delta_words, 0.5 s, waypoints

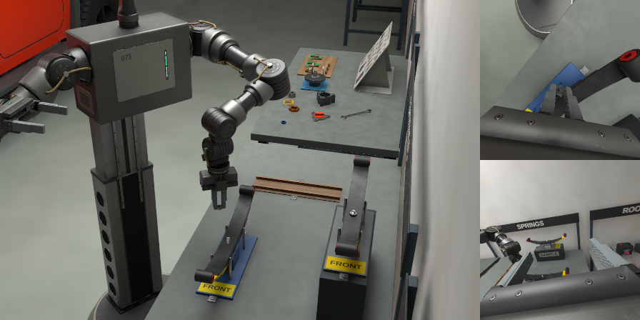R -451 595 1269, 98 7 -18, -18 -6 -98, 110. L -66 1022 1547, 0 100 0, 97 0 25, 16. Camera 1169, 0 49 87, 100 0 0

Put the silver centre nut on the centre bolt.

R right 0 L right 21 up 7 near 88 tipnear 1 ccw 36 close 16
